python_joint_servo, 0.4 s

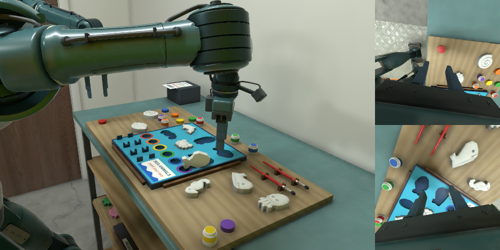R joints 99 39 -111 89 -81 75 95, 507 -208 96, -1 2 -100, -75 -67 0, 55. L joints 118 62 -123 127 96 -76 139, 356 249 135, 0 0 -100, 98 -21 0, 41. Torso joints 391. Base. Camera 3 -742 431, 55 75 -38, 81 -59 1
right.servo_j([1.727, 0.689, -1.932, 1.557, -1.421, 1.312, 1.666])
right.gripper.move(0.055)
left.servo_j([2.056, 1.080, -2.138, 2.222, 1.667, -1.334, 2.423])
left.gripper.move(0.041)
torso.move(0.391)
base.move(0.000, 0.000, 0.000)

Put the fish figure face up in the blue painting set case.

right.servo_j([1.678, 0.663, -1.864, 1.480, -1.293, 1.444, 1.099])
right.gripper.move(0.086)
left.servo_j([2.056, 1.081, -2.138, 2.222, 1.667, -1.333, 2.422])
